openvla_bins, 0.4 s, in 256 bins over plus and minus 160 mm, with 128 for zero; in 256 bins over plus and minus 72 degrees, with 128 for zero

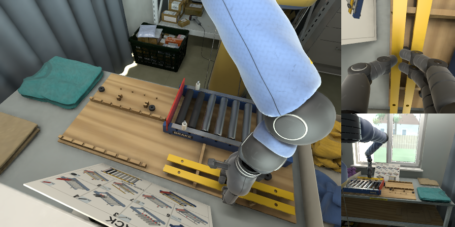R 177 227 547, -1 59 81, 32 -76 56, 2, tips 0 -13 177, 15 11 178, -15 11 178. Base. Camera 653, 0 -59 -81

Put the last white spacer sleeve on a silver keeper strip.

148 131 120 128 128 128 0 128 128 128 128 128 128 128 128 128 128 128 128
